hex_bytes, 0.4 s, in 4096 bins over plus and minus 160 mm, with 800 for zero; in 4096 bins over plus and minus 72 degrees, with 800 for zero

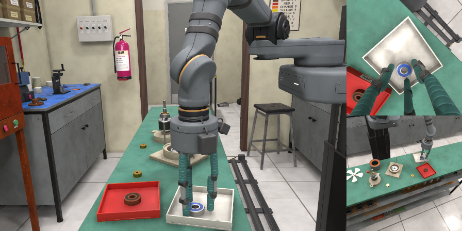R 39 346 567, 0 100 1, 99 0 -17, 51. Base. Camera 1232, -1 24 97, 100 3 0

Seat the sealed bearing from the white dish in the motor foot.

7FE801804800800800C31800800800
